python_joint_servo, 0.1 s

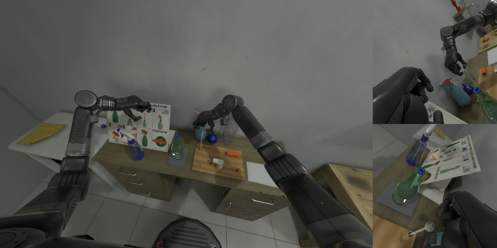R joints 56 13 -42 69 69 -80 -43, 547 -22 188, 1 2 -100, 19 98 2, 17, tips 17 24 106, 17 69 107, 6 44 73, -10 40 65, -21 39 59. L joints 33 34 4 90 92 -86 -51, 502 256 305, 24 -47 -85, -34 78 -53, 23, tips 16 -20 106, 17 -74 107, 6 -44 74, -10 -40 66, -21 -39 59. Torso joints 343. Base. Head 7 44. Camera 80 12 688, 71 9 -70, 12 -99 0
right.servo_j([0.982, 0.225, -0.729, 1.212, 1.199, -1.390, -0.756])
right.gripper.move(0.017)
right.move_thumb(0.017, 0.024, 0.106)
right.move_index(0.017, 0.069, 0.107)
right.move_middle(0.006, 0.044, 0.073)
right.move_ring(-0.010, 0.040, 0.065)
right.move_little(-0.021, 0.039, 0.059)
left.servo_j([0.583, 0.587, 0.075, 1.578, 1.609, -1.508, -0.895])
left.gripper.move(0.023)
left.move_thumb(0.016, -0.020, 0.106)
left.move_index(0.017, -0.074, 0.107)
left.move_middle(0.006, -0.044, 0.074)
left.move_ring(-0.010, -0.040, 0.066)
left.move_little(-0.021, -0.039, 0.059)
torso.move(0.343)
base.move(0.000, 0.000, 0.000)
head.move(0.121, 0.762)

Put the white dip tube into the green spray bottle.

right.servo_j([0.966, 0.221, -0.733, 1.198, 1.193, -1.370, -0.775])
right.move_thumb(0.017, 0.023, 0.106)
right.move_index(0.017, 0.068, 0.107)
right.move_middle(0.006, 0.044, 0.074)
right.move_ring(-0.010, 0.040, 0.066)
right.move_little(-0.021, 0.039, 0.060)
left.move_index(0.016, -0.073, 0.107)
left.move_little(-0.022, -0.039, 0.059)
